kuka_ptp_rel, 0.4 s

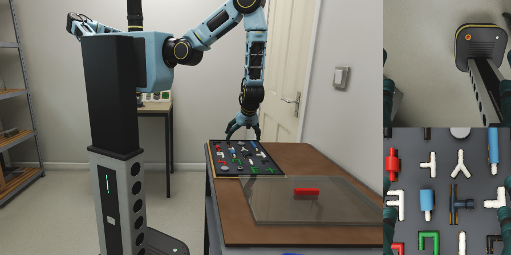R joints -6 133 -82 131 -116 -32 -88, 192 -435 115, 45 25 -86, 49 -87 0, 110, tips 19 -63 132, 19 63 131, -19 64 131, -19 -63 131. L joints -10 121 14 126 -63 75 -51, 368 299 294, 0 0 -100, 0 -100 0, 112, tips 19 66 131, 19 -66 131, -19 -66 131, -19 66 131. Torso joints 795. Base. Camera -752 -724 430, 83 47 -29, 50 -87 1

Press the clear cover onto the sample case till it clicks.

R: PTP_REL {A1 -9.08, A2 0.48, A3 2.97, A4 -9.13, A5 -13.75, A6 -5.93, A7 2.98}
R: GRIP(72.4)
R: SET_thumb({thumb_x 0.0, thumb_y 10.6, thumb_z 0.4})
R: SET_index({index_x 0.0, index_y -10.2, index_z 0.4})
R: SET_middle({middle_x 0.0, middle_y -11.1, middle_z 0.5})
R: SET_ring({ring_x 0.0, ring_y 9.7, ring_z 0.5})
